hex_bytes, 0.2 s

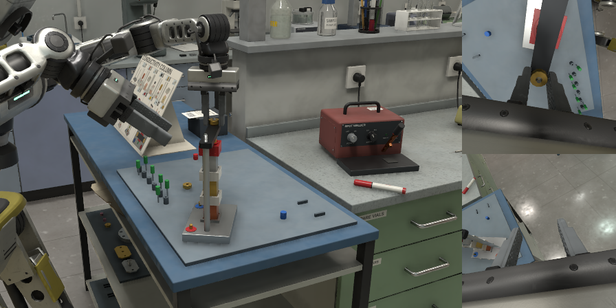R -110 263 826, 78 62 8, 11 0 -99, 55. L -39 352 1187, 0 100 0, -99 0 15, 24. Base. Camera 607, 0 34 94, 100 0 0

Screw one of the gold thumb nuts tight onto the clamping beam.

8008008008008008008078008008007FD7FF9C7D69800800800
